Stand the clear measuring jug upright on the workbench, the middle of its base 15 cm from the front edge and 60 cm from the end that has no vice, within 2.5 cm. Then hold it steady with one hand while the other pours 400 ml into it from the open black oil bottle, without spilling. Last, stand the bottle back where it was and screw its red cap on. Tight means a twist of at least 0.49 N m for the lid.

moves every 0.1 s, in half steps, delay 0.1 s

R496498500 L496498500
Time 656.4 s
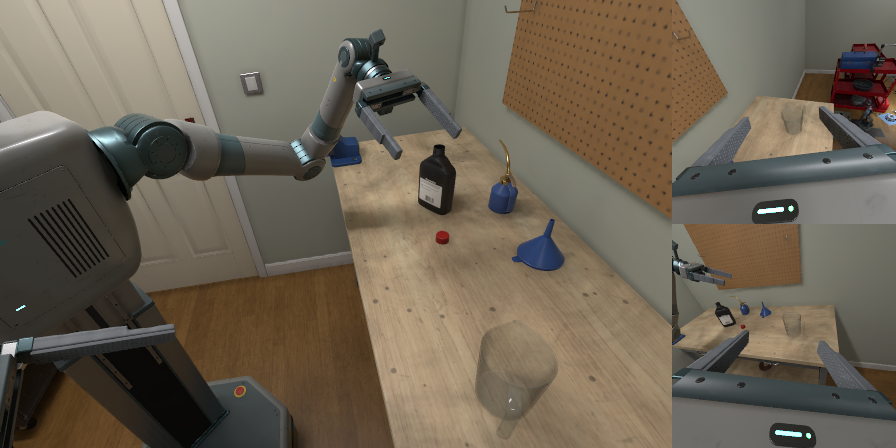C538 R453580292584538540530529409128e369630240 L536573400543543420412498452128e464613477

L498504494
L503514484504500502500
L508536466508500503500
L518560447512500505500
L523580429514498507500
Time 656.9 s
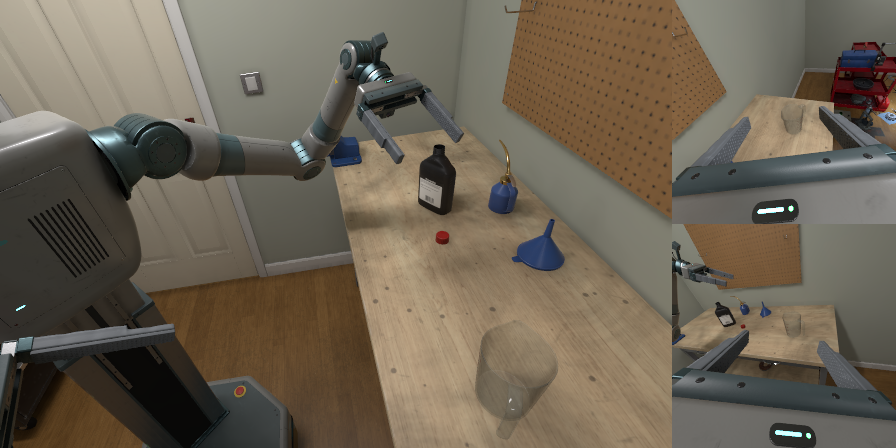C538 R453580292583538540530529409128e369630240 L538576397542545421412499452128e465613477

L528590420515498509500
L528594416517498509500
L528596416517500509500
L528596416518500507500
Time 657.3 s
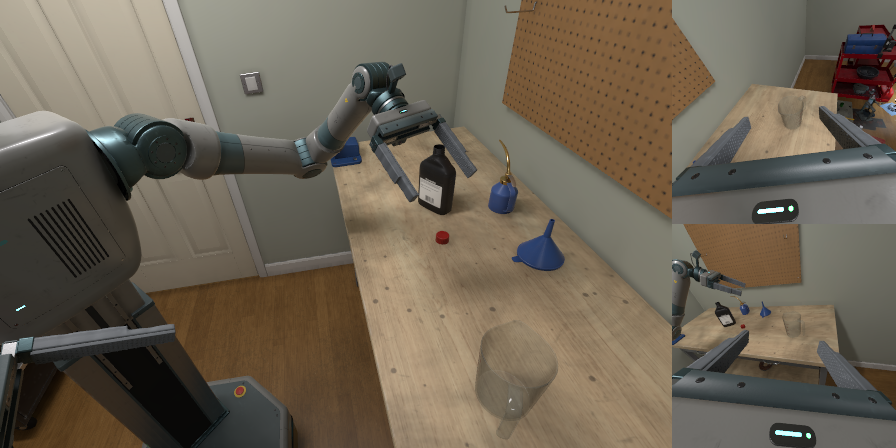C538 R453580292583538540530529409128e369630240 L543592384540554426413498451128e468610476

L528596416518498507500e542482471
L528594416518498507500e549490459
L528594416517498509500e552502443
L530594418517500509500e553514429
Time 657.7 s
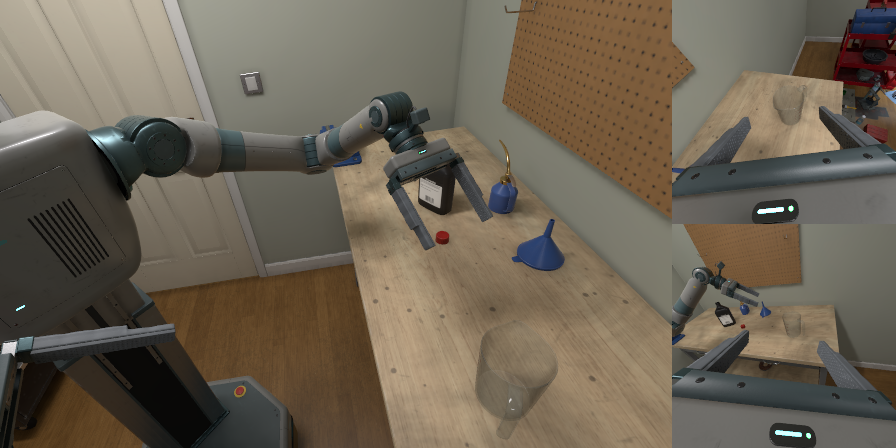C538 R453580292584538540530529409128e369630239 L548609369537564433413499451128e476608470

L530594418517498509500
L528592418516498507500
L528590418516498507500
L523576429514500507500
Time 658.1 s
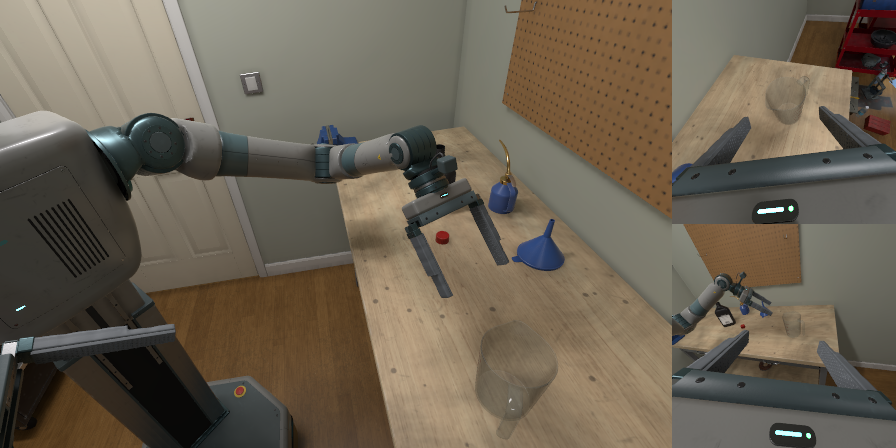C538 R453580292583538540530529409128e369630240 L553625355534572440413499450128e483613456

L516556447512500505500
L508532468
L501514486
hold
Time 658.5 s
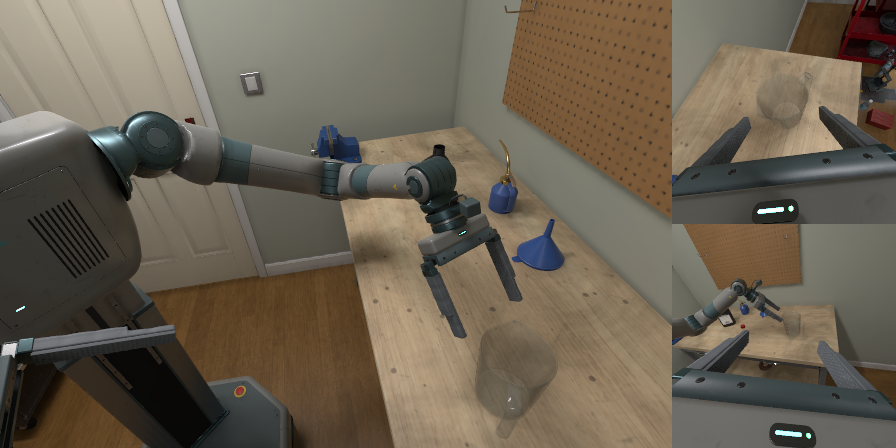C538 R453580291583538540530529409128e369630240 L556635347532577444413500450128e486616447

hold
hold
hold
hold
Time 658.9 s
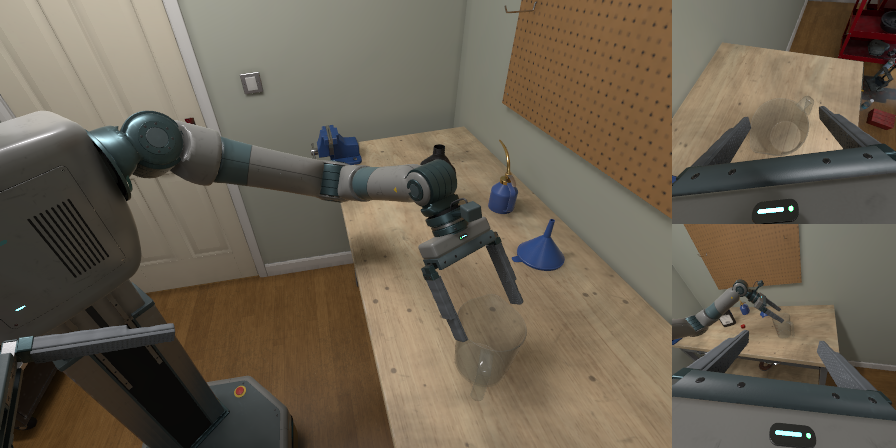C538 R453580292583538540530529409128e369630240 L556635347532576444413500450128e486616447

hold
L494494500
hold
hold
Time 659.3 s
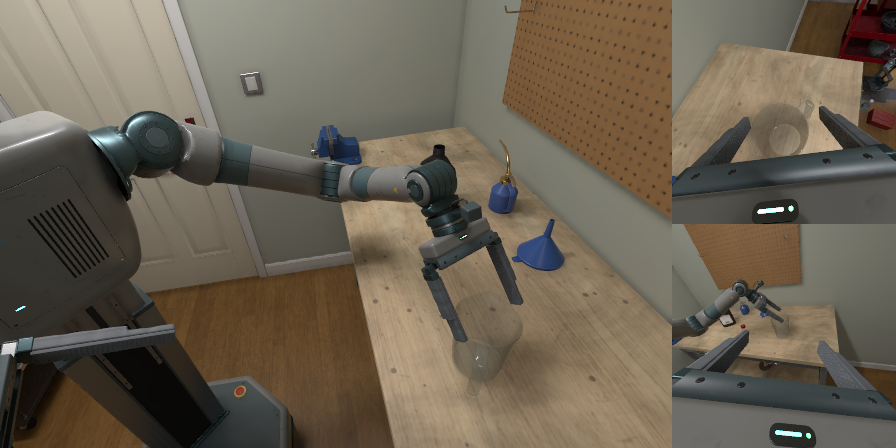C538 R453580292583538540530529409128e369630240 L556635346532576444413500450128e486616447

hold
L495498514500504500500
L492498530500510500500
L490502553500520500500
L489506567500526500500
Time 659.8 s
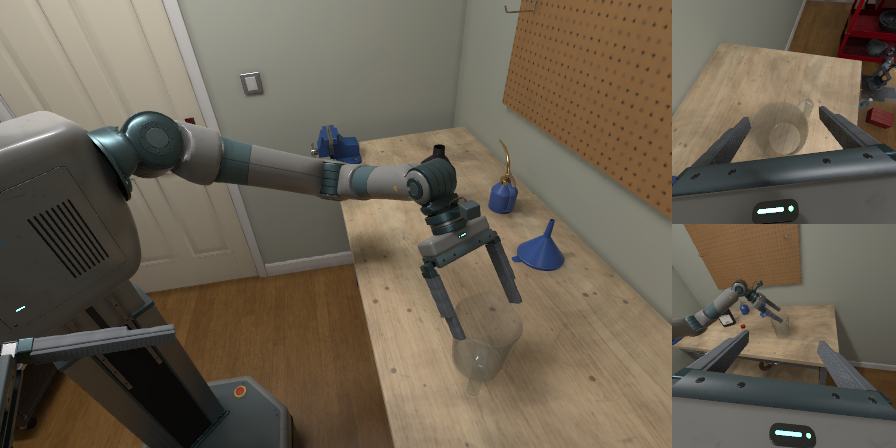C538 R453580292583538540530529409128e369630240 L555635349530577443412500453128e485614451

L492524560500526500500
L498540536500522500500e487506515
L504552502e493524485
L507556478
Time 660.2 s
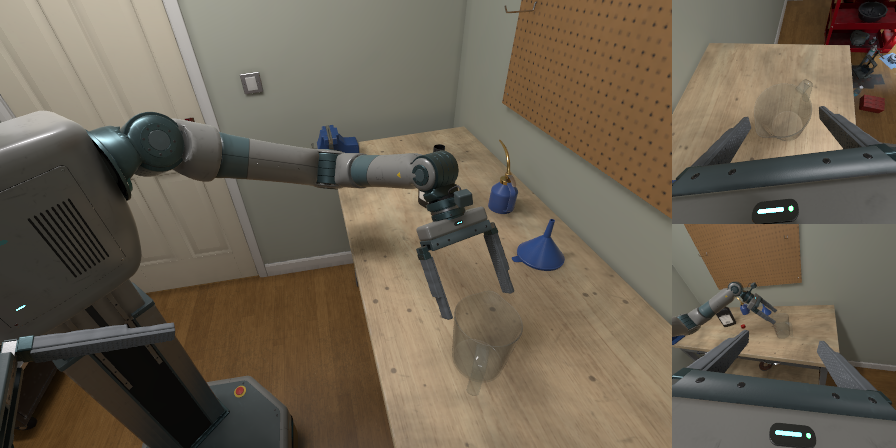C538 R453580292583538540530529409128e369630240 L555640358522576439406500466128e482613456

L510558467
L510558465
L510558465
L508556466
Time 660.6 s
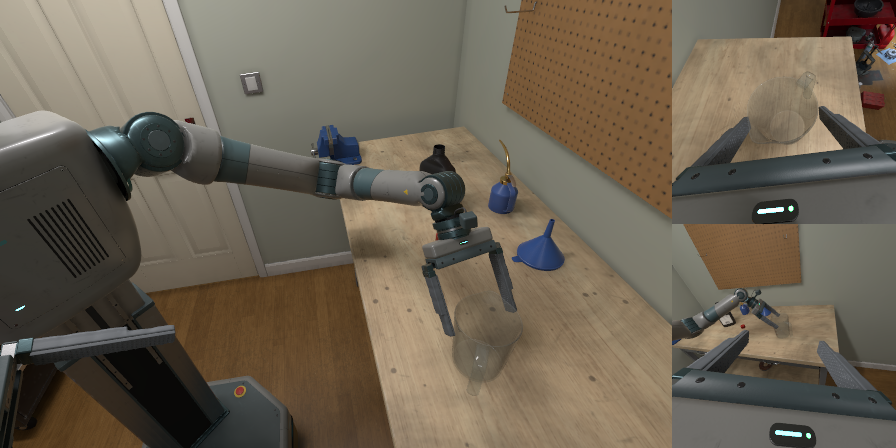C538 R453580292583538540530529409128e369630240 L557650353521577439405500467128e482619450

L508550470
L506538474
L503522484
hold
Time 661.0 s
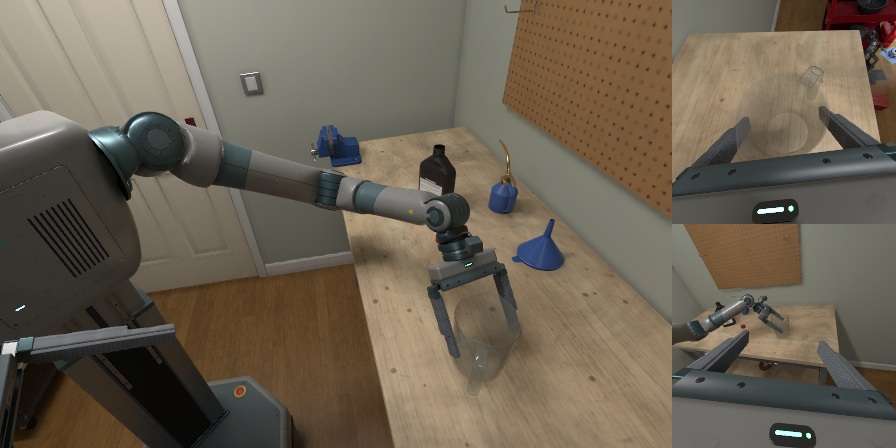C538 R453580292583538540530529409128e369630240 L559659348521577439405500467128e482622445

hold
L496496500500500500496
hold
L498496500500500500496
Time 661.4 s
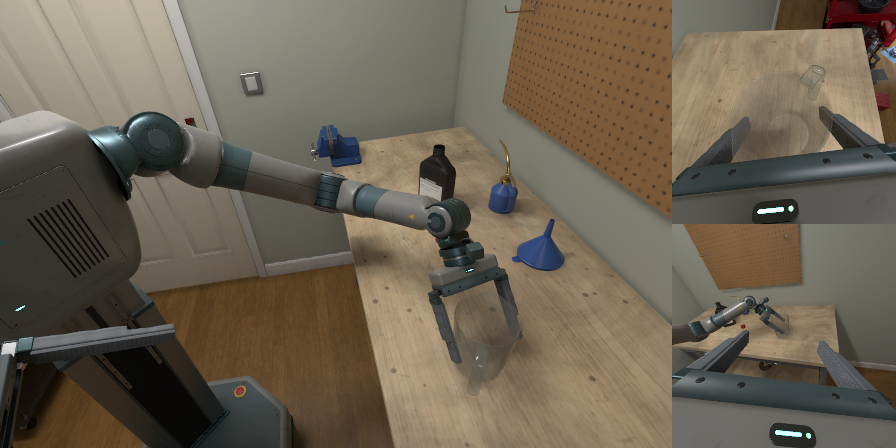C538 R453580292583538540530529409128e369630240 L559659347521577439405500467124e482622445

L498498500
L498498500500500500496
hold
L496496500500500500496
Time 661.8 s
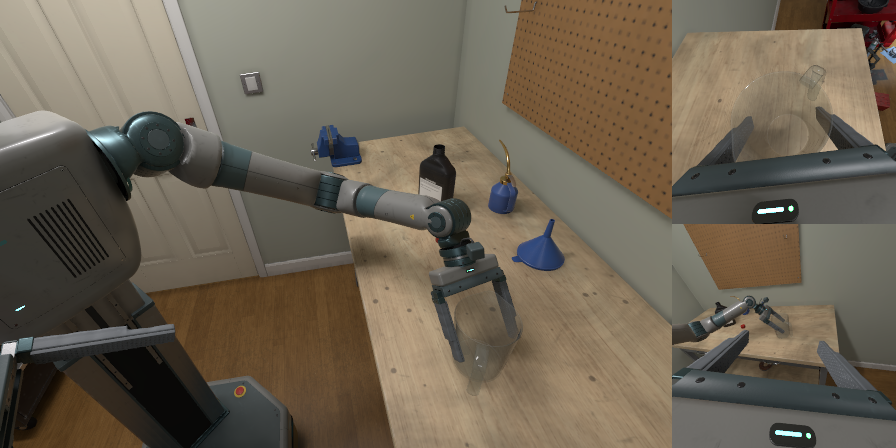C538 R453580292583538540530529409128e369630240 L559659347521577439405500467116e482622445

hold
L496496500500500498496
hold
hold
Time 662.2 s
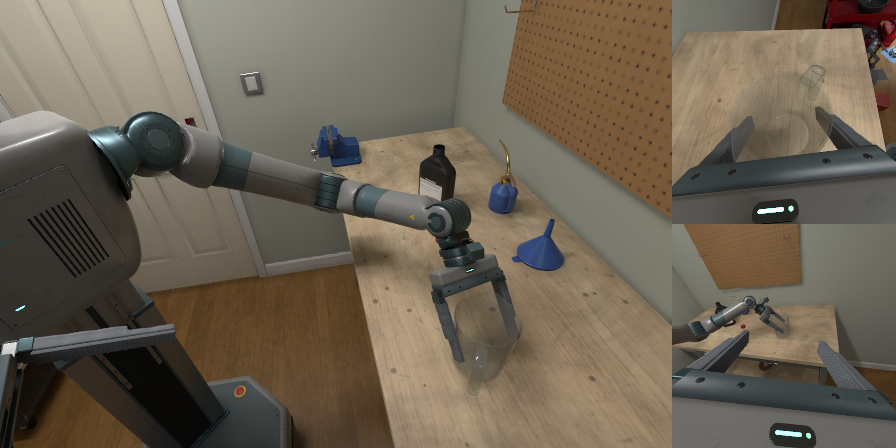C538 R453580292583538540530529409128e369630240 L559659347521577439405500467115e482622445

L498496500500500500500
hold
hold
hold
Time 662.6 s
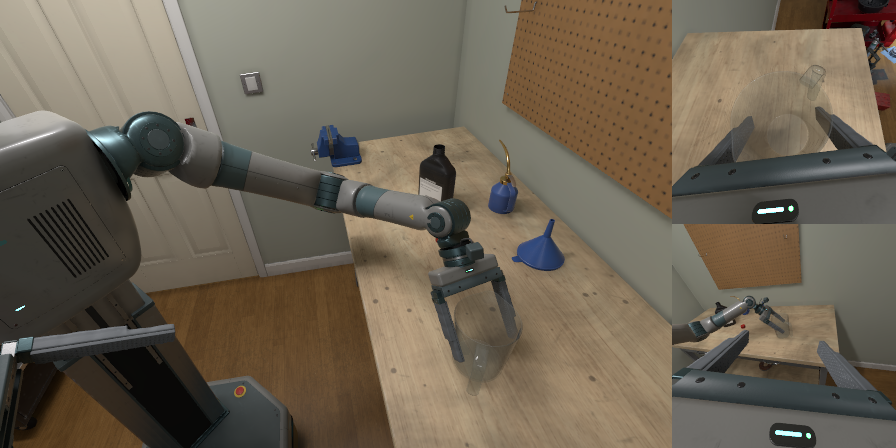C538 R453580292583538540530529409128e369630240 L559659347521577439405500467115e482622445

L494482506500502500500
L489468517500504500500
L479446545500508500500
L467438572500512500500e490464563
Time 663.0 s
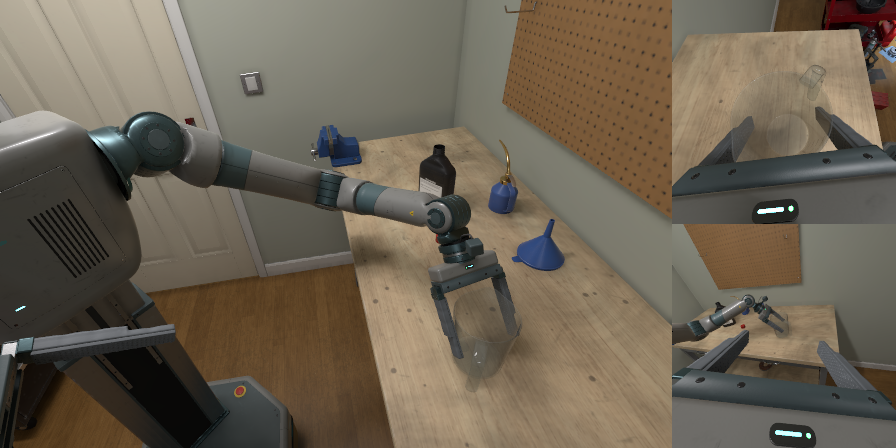C538 R453580292583538540530529409128e369630240 L558656350520577439405500469115e482620448

L453446599500518500500e476460587
L444466614500522500500
L441484624500524500500
L441492626500524500500
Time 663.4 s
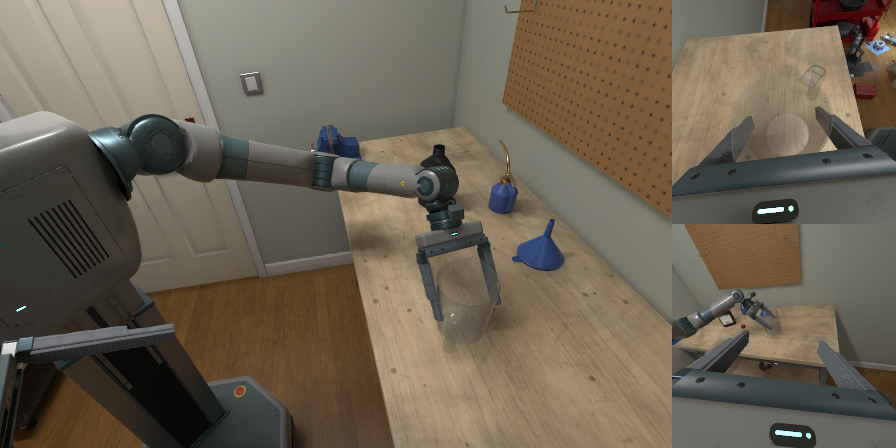C538 R453580292583538540530529409128e369630239 L550649368513576437402500480115e477613464

L441496628500526500500e446456589
L441498626500526500500e445466574
L444508618502524502500
L449518607502520502500
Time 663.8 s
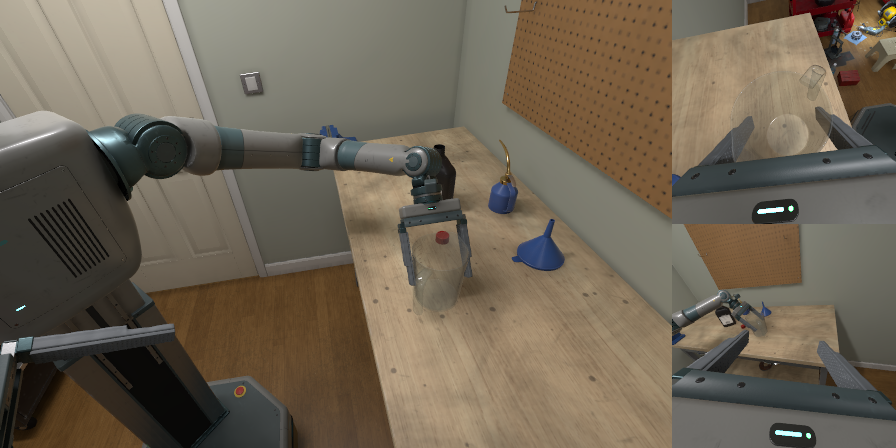C538 R453580292583538540530529409128e368630240 L541649389504576435400501494115e467606479

L458534585502516500500
L470544564500512500500
L477548543
L486542529
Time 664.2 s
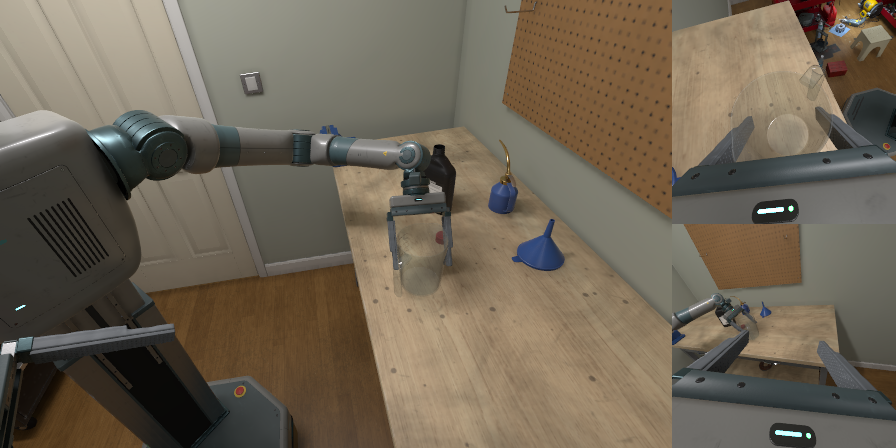C538 R453580292583538540530529409128e368630240 L536656401499576435400500502115e461608483

L489526515
L493512508
hold
hold
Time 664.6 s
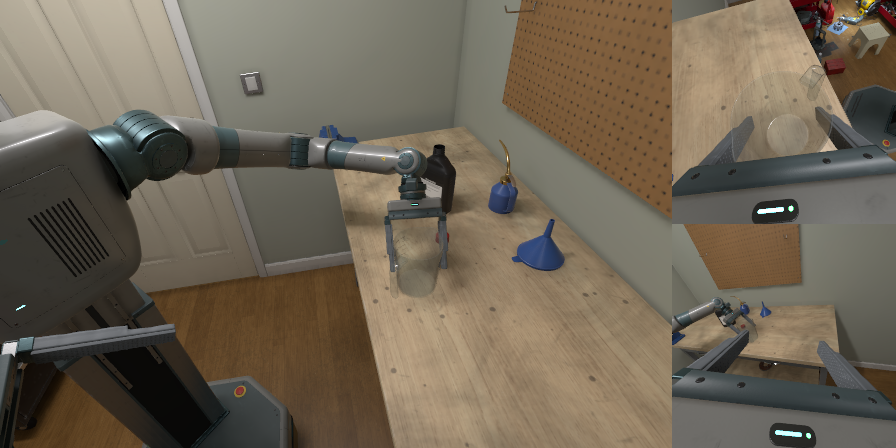C538 R453580292583538540530529409128e368630240 L535659403499576436400500502115e459609484

hold
L498496500500500500513
hold
hold
L496498500
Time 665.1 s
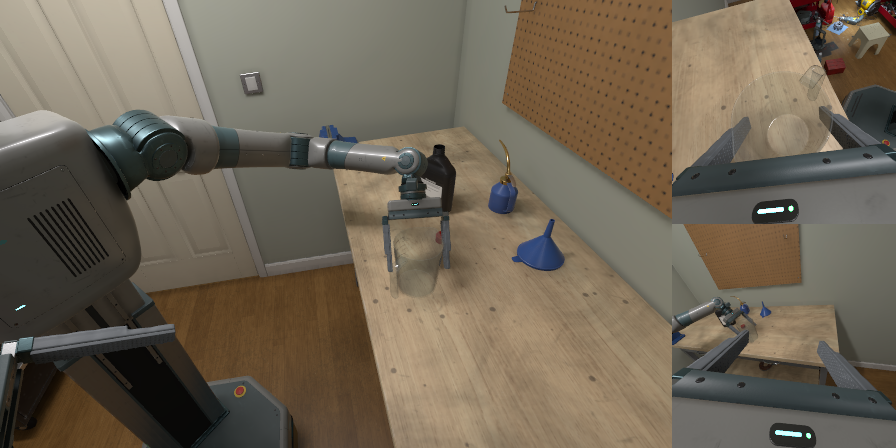C538 R453580292583538540530529409128e368630240 L535659403499576436400500502128e459609484

R500504506500500500460 L496492506
R507512517498498498460 L497480516
R519528539496494498460 L498458534
R536546563494490496475 L496432554
R546560583494488496500 L497412572
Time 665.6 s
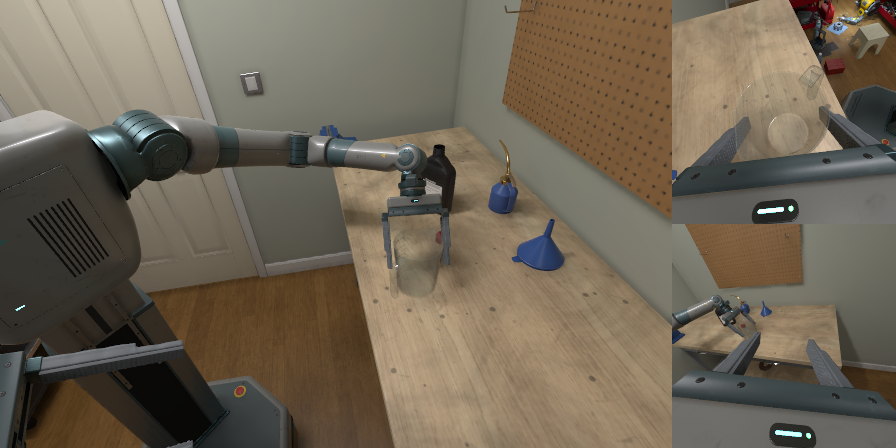C538 R455583295583538541532528409072e370633244 L535655407499576436400500502128e458606486

R554570596492486495500 L496398582
R555572600492486495500 L496400592500498500500
R555574600490484495500 L493406600498494500500
R555574600490484495500 L491426610494488498500
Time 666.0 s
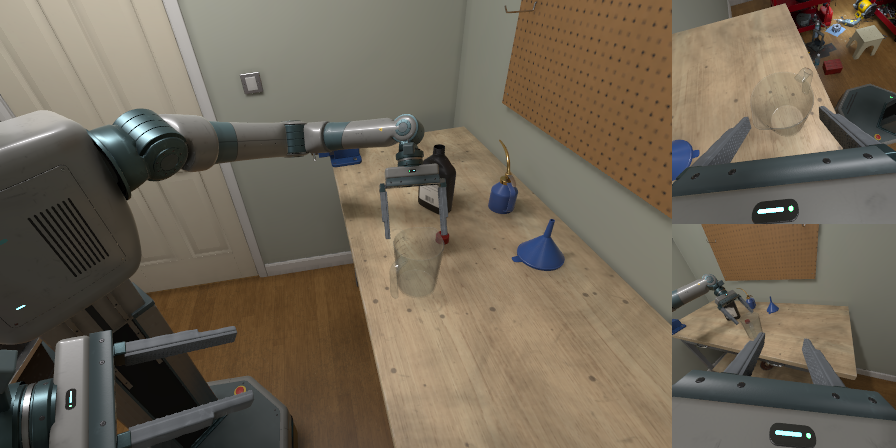C538 R465595311580538546540523411070e373642256 L536640421500576435400500501128e455601491

R555576600490484495500 L486446619490482497500
R557576600492486495500 L481466627488476495500
R557576600492486495500 L481476633488472495500
R557574600492486495500 L481482633488470495500
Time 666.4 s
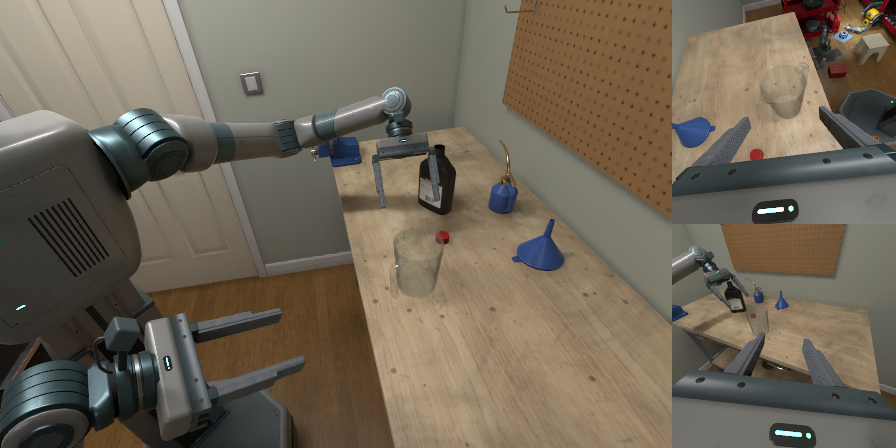C538 R475608328577539551548518414070e376647268 L534631441508572432400502490128e445605494

R555574600492486495500 L481482633486470495500
R557574598492486495500 L483484633486468495500
R557576600492484493500 L487484635486468495500
R557576598490484493500 L497490636486466495500
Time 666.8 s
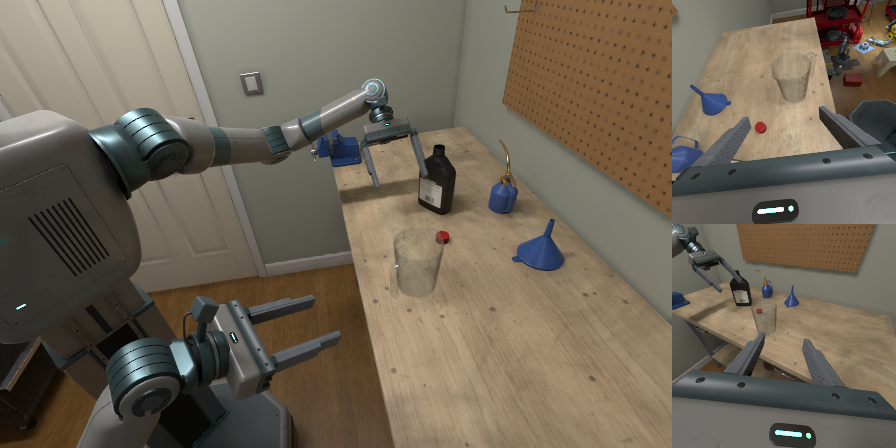C538 R486621345573540556556512418070e380649278 L532628464523566429404504472128e436609496

R555576598490484495500 L509494637486466495500
R557574598490486495500 L523504636484464495496
R557574598492486495500 L539510633484464495500
R558574596492486495500 L556518624484464495496
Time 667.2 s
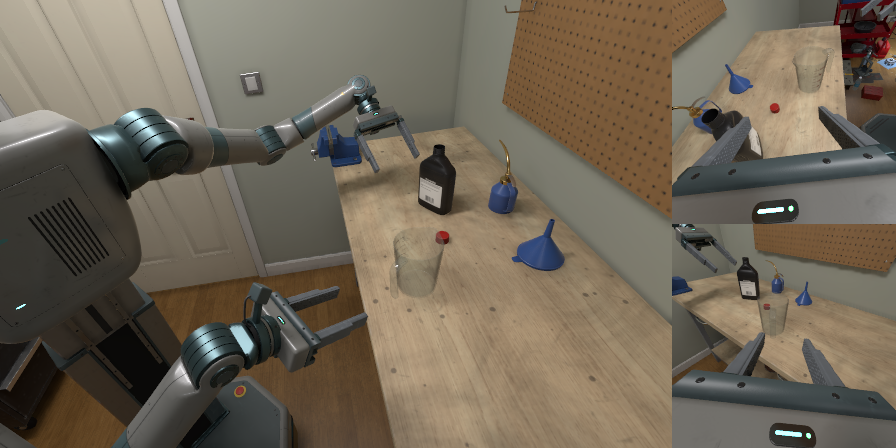C538 R496634362569541560563506423070e386649287 L535627487539559429411503454124e435608497

R556574594492486495500 L569526613486464495500
R549564581492488495500 L568526591488468495496
R538548563494490498500 L558524566492474495500
R522528538 L537516541496482498496
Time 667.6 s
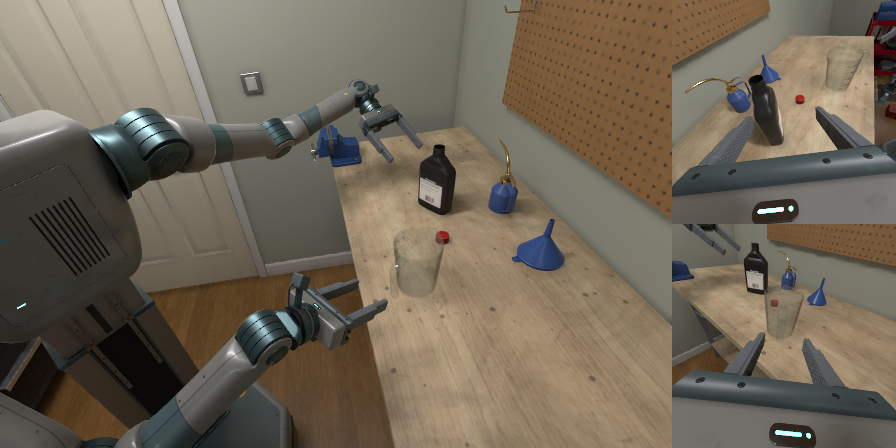C538 R506646378565542564570501428070e393646295 L546631505553551433421500438116e445602496

R509512519 L517508519
hold
L498498500
hold
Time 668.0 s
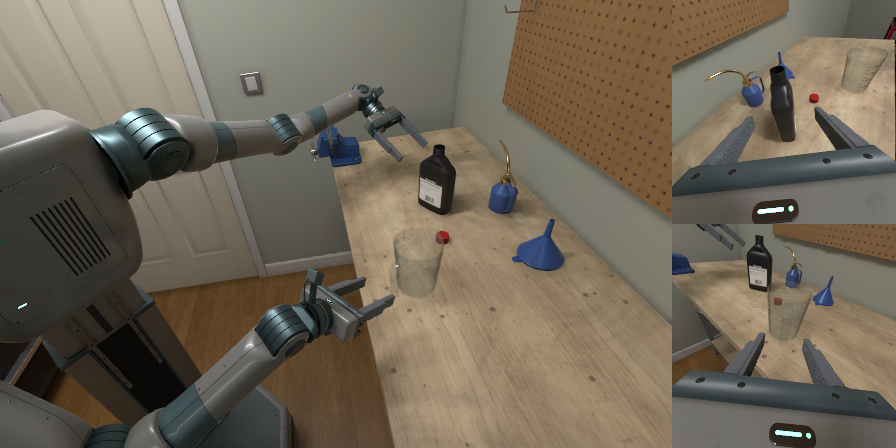C538 R508649381564542564571500429070e394645297 L550633508557550435425500434112e447601495

hold
hold
hold
R496496498
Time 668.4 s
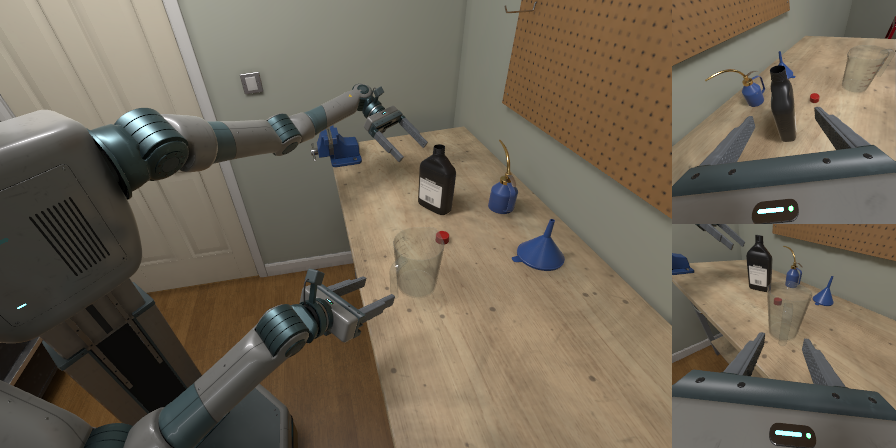C538 R508649381564543564571500429070e394645297 L550633508557550436425500433112e447601495

R494494498
hold
hold
hold
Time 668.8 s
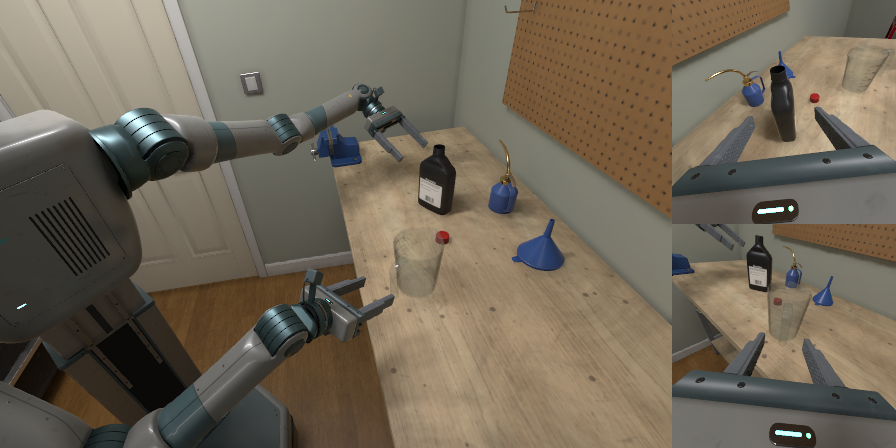C538 R508649381564543564571500429070e394645297 L550633508557550436425500433112e447601495

R498498500500500498500
Re511490483
Re523476459 L496496498
Re534462442
Re536452438
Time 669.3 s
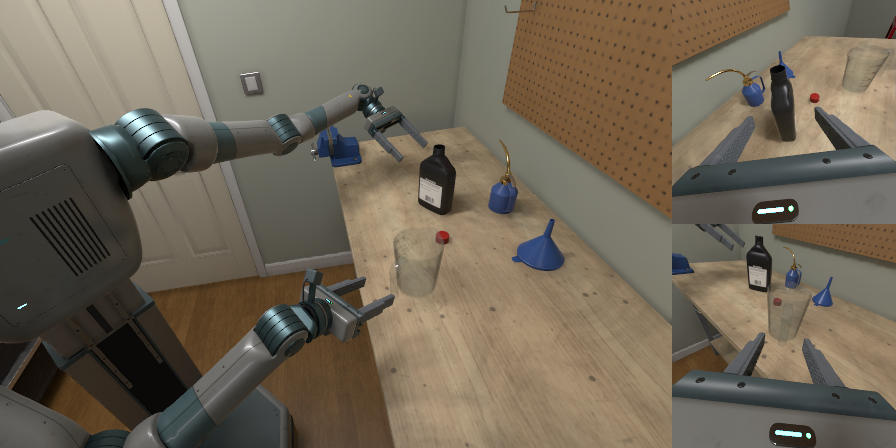C538 R508649381564542564571500429070e396643292 L550633508557550436425500433112e447601495

Re538448440
Re538444444
R498498502500498500492e535452460 L501502492
R502502506e525466484 L509510483
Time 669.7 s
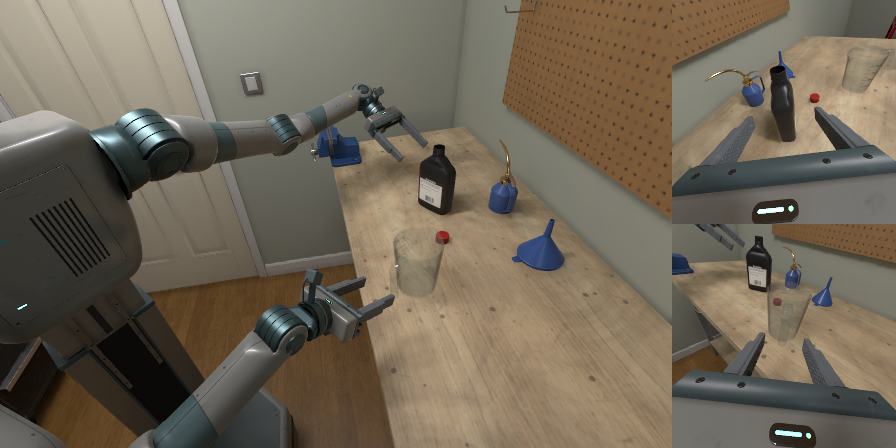C538 R508649381564542564571500429062e402634282 L550633508557550436425500433112e447601495

R511508515e521482509 L524522468
R522516526500500500500e524488532 L541534453
R535522538 L552544439
R545530547 L559550434e547528461
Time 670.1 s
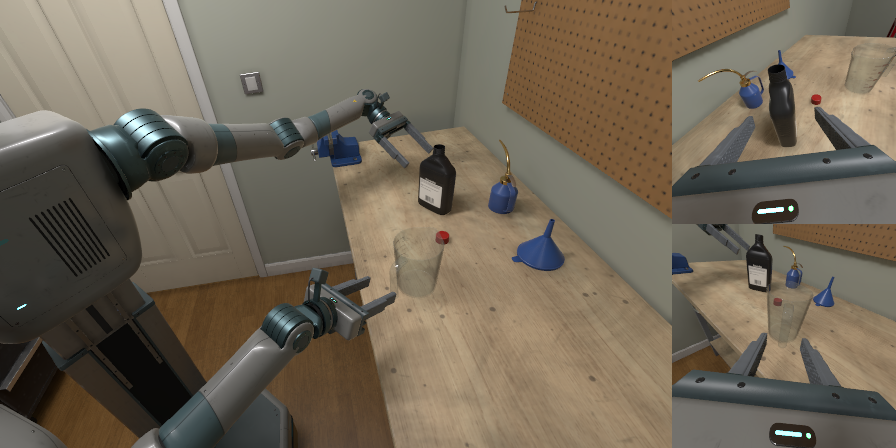C538 R512651385564542564571500430062e405632284 L556638501557550435425500433112e450604492

R549530551 L559550432
R545530547 L559550432
R535522538 L552544437
R522514526e525476538 L542536449
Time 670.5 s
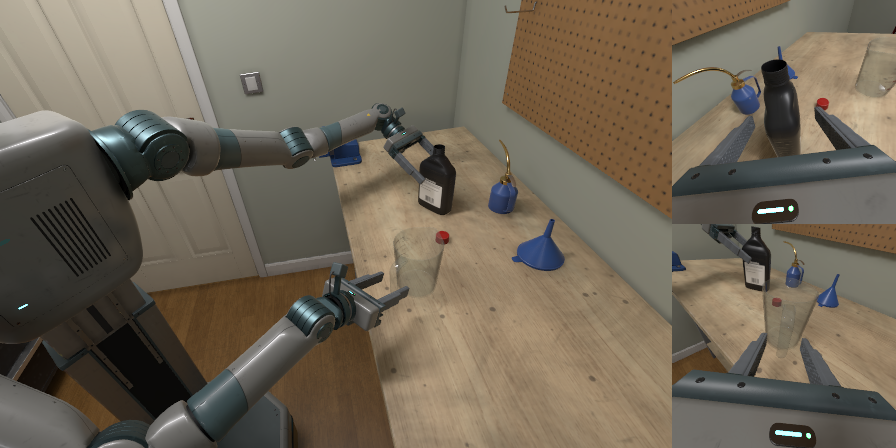C538 R520657393564542564571500430062e411629295 L567648490557550435425500434112e457609485

R513508515e521478521 L526522466
Re513484511
hold
hold
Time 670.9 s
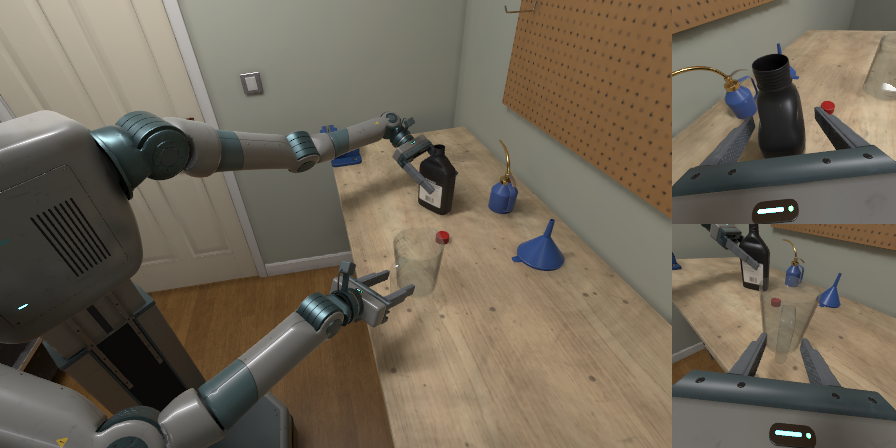C538 R522658394564542564571500429062e413626297 L571651486557550435425500433112e460610483

R494496502500500500460 L494496498500500498460
R496496500500500500460 L496496498500500498460
R496496500500500500460 L496496498500500500460
R496498500500500500468 L496496498500500500460
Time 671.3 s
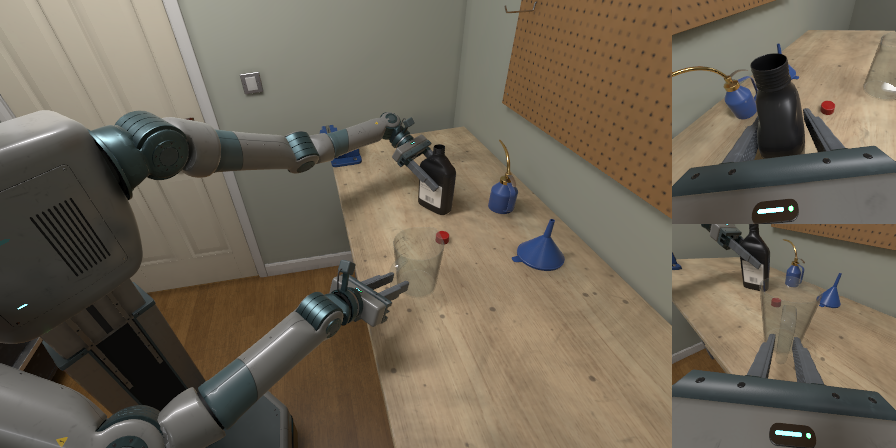C538 R522658395564542564571500429022e413626297 L571651486558550435425500434058e460610483

R496498500 L496496500500500500490
L494496500500500500490
L496496500500500500490
L496496498500500500490
